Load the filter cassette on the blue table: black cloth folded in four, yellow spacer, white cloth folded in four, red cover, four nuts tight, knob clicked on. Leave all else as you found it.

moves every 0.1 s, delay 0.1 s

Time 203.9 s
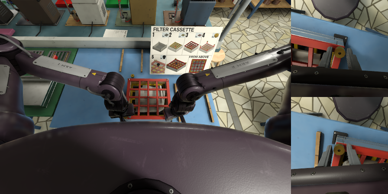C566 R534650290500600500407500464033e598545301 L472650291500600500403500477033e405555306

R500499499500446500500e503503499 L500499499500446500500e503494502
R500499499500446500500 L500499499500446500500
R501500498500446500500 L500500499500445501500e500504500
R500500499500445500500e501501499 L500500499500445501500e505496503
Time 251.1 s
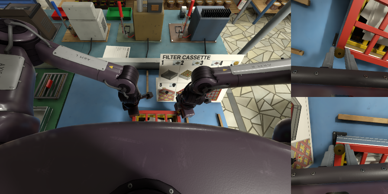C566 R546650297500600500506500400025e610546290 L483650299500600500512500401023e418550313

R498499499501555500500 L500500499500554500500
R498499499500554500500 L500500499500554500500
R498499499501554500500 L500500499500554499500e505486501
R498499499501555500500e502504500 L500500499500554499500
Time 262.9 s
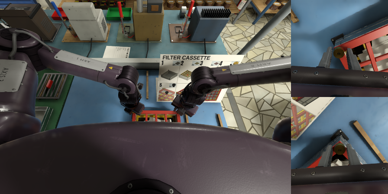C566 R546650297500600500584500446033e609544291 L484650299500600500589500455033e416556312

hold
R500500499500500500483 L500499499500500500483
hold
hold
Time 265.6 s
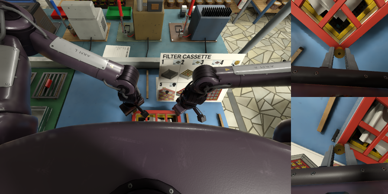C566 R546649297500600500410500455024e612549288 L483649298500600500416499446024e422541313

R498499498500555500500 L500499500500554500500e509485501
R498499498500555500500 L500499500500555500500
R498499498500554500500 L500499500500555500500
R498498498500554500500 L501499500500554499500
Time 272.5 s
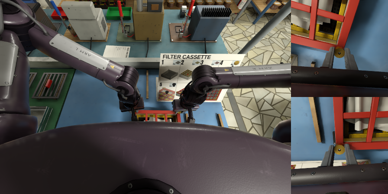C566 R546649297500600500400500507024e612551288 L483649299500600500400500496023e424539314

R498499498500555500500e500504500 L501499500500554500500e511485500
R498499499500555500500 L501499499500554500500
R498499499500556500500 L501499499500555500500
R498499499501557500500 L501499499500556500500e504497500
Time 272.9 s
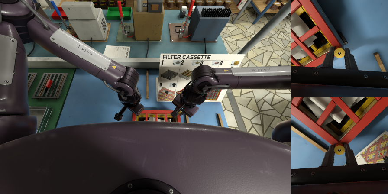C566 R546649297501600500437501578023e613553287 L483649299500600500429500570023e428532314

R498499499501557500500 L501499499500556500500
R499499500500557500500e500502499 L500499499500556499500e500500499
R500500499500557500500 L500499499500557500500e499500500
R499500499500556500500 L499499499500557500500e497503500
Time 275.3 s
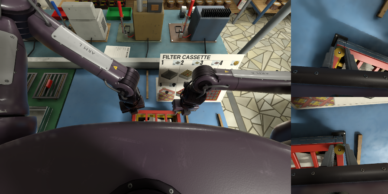C566 R546650297500600500600500500024e614558285 L483650299499600500596501527023e431529314

R497499499500499500516 L500499500500501499517
hold
hold
hold
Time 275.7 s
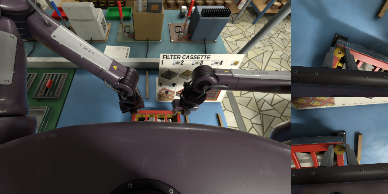C566 R545650297500600500600500500034e614558285 L483650299500600500596501527023e431529314

hold
R500500499500500500500 L499500498
R500497499 L499498498
R500486499e500488502 L499486498
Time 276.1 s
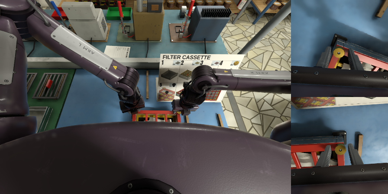C566 R546650297500600499600500501040e614558285 L483649299500600500597500526040e431529313

R500472500e500473504 L499474499
R503460504e502461500 L499473499501500500500e494489494
R508453509e505455493 L498479498e494487494
R513447516e506451485 L499488498
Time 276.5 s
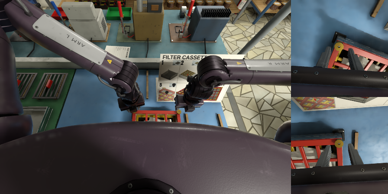C566 R547637299500600500600500501040e615548285 L483640299500600500597500526040e428524311

R517444521e507451478
R519442523e503455476
R519443524499499500508e500460477
R519443526500495500500e496463479 L498499499500499500500
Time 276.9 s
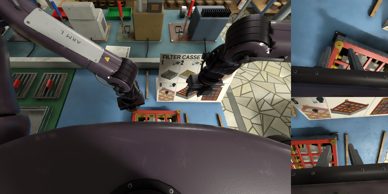C566 R555612308500600500600500501040e617527276 L483638299500600500597500526040e427521310

R518448528500489499500e490464486 L495498499500497500500
R515465531500474499500e486472498 L491496498500493500500
R512483534500460499500e485482508 L487494498500490500500
R509495533500454499500e485488514 L485493499500489500500
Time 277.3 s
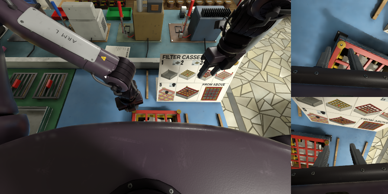C566 R562593321500600500596501529048e614513269 L481637299500600500594500533040e425521310

R508499532500452500500e484490516 L485493499500488500500
R507500531501452500500e483490516 L486493497500488500500
R507499530501452500500e483493517 L486493497500488500500
R508499530501452500500e483496518 L485493497500488500500
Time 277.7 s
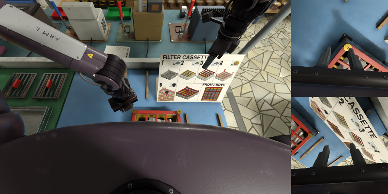C566 R567593335500600499553501585048e608508274 L475634298500600500587500550040e418519306

R508499530501452500500 L485493497500488500500
R507499531501452500500 L486493498500489500500e479505492
R507499531501452499500e479497520 L486493498500489500500e476510492
R507500531501452499500e480502521 L486494498500488500500
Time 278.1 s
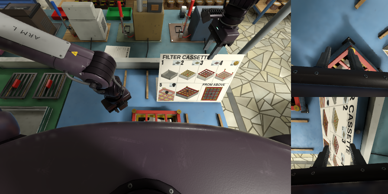C566 R571593350500600499483501598048e601506281 L469631298500600500577500564040e409519303

R508500530501452500500e480504521 L485493498500488500500
R508499530501452500500e480507522 L486493497500488500500e479506488
R508499530501452500500e479511524 L487493497500488500500e478512488
R508500530500452500500e475511524 L486493497500489500500e480509488
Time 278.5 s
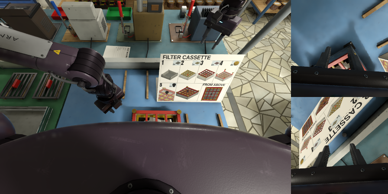C566 R574593364500600500421500562048e593507290 L463628297500600500563500577040e400521297

R508503529500455500500e474513524 L486493498500489500500
R506516523501464500500e482520522 L489495498500491501500
R504531515501474500500e492526518 L493497498500494501500
R503540507501486500500e502531515 L497497498
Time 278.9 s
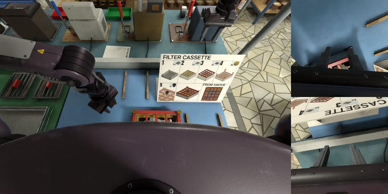C566 R578598375500600500400500506048e585513299 L458626296500600500551500586040e393524292

R502543501e506530511 L499498499500499500500
R501544498e507532509
R500543498e504532509
R500544498e501533509 L500500499
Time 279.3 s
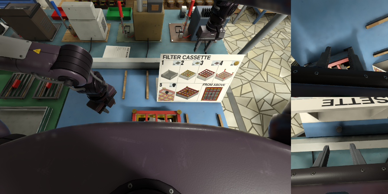C566 R578617377500600500400500499048e587525303 L457625296500600500550500587040e391524291

R499544498e498531508
R500544498e497534507
R500543498
R500544498
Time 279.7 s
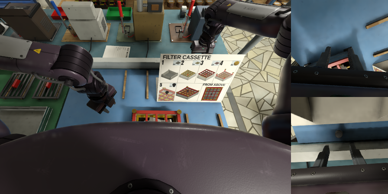C566 R578637377500600500400500499048e588539306 L457625296500600500550500587040e391524291

R499542499
R500537498
R499528498
R500515498
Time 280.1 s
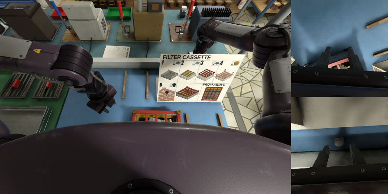C566 R578655376500600500400500499048e585550308 L457625296500600500550500587040e391524291

hold
R500499498
hold
R499500499
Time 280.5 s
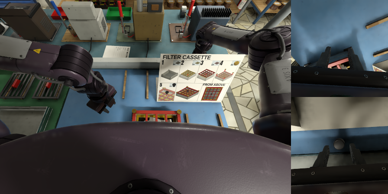C566 R578657377500600500400500499048e584553308 L457625296500600500550500587040e391524291

R500507498
R501515497
R501518497500499500500
R500516498
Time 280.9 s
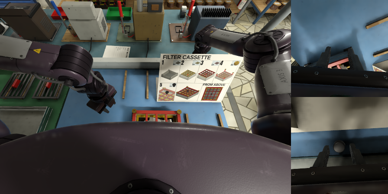C566 R578662376500600500400500499048e583556309 L457625296500600500550500587040e391524291

R500509498
hold
hold
R500498498500500500460
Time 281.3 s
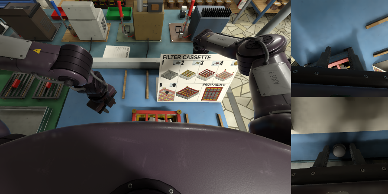C566 R578666376500600500400500498048e580559309 L457625296500600500550500587040e391524291

R500499498500500500460
R500499498500500500460
hold
R500499498500500500463
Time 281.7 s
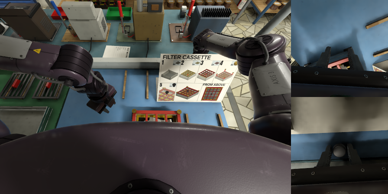C566 R578666376500600500400500498030e580559309 L457625296500600500550500587040e391524291

hold
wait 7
R501499497
hold
hold
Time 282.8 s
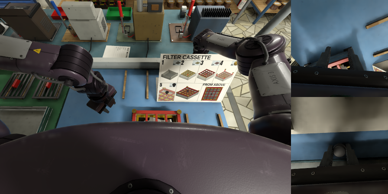C566 R579666376500600500400500498028e580559309 L457625296500600500550500587040e391524291

hold
R500485498
R500470498
R500453498
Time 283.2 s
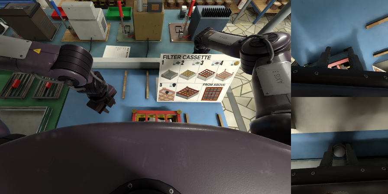C566 R579661376500600500400500498028e582557309 L457625296500600500550500587040e391524290

R500443497
R500437498
R500436498
R499436498
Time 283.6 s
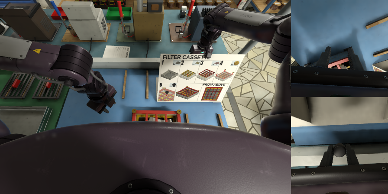C566 R579637376500600501400500498028e589543306 L457625296500600500550500587040e391524291

R499436498
R499436498
R499437496e488466496
R499443486e496462488
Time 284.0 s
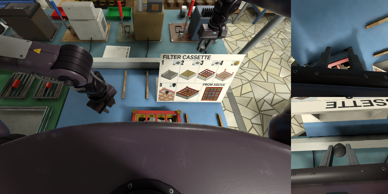C566 R579609376500600500400500498028e590529303 L457625296500600500550500587040e391524291

R500452475e506465480
R501472470e513476479
R500489472500500500500e515488483
R500499483
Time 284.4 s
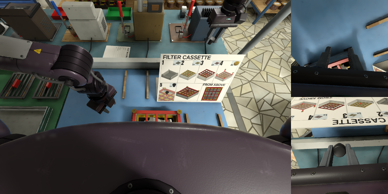C566 R579593366500600501400500498028e594514294 L457625297500600500550500587040e392524291

hold
R499500499
hold
B499500500
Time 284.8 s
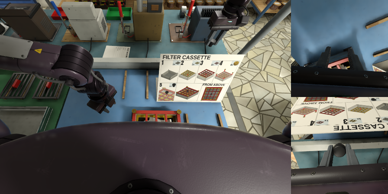C566 R578593364500600500400500498028e596513291 L457625297500600500550501587040e391524291

B493500500
B480500500
L500499496501500500500 B466500499
B455501499
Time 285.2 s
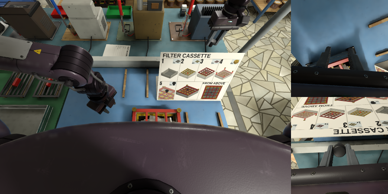C566 R578593362500600500400500498028e597513290 L457626295500600499550501587040e391523290

B446501499
R499498496 B440501499
B439501499
B442501499
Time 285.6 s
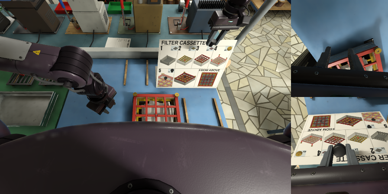C566 R578592363500600501400500498028e598513294 L457625296500600501550500587040e391524295

B448500499
B456500499
B467500499
B480500499
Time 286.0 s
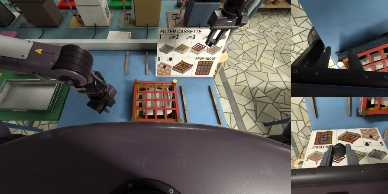C566 R578593365500600501400500498028e596513295 L457625297500600500550500587040e392524294

hold
hold
hold
hold
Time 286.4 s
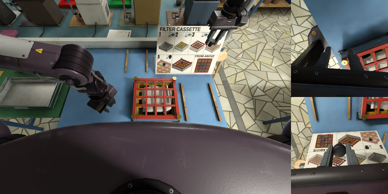C566 R578593365500600500400500498028e596513292 L457626297500600500550500587040e392524291

hold
hold
hold
hold
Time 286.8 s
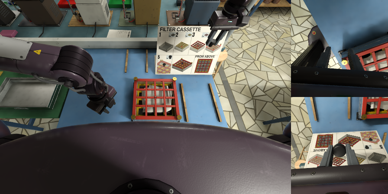C566 R578592364500600501400500498028e597513291 L457625296500600500550500587040e391524291

hold
hold
R491505492
R481512484
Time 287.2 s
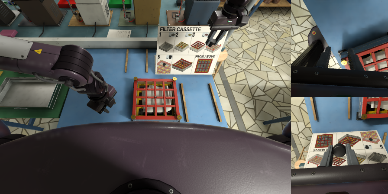C566 R578593364500600500400500498028e597513291 L457626296500600500550500587040e392524291

R471519477
R463525472
R458528470
R457529470
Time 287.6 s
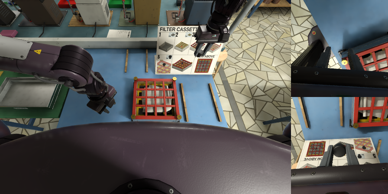C566 R564603354500600501400500498028e600516291 L457625297500600500550500587040e391524291

R457530470e494509510
R457530469
R457529469
R458528469
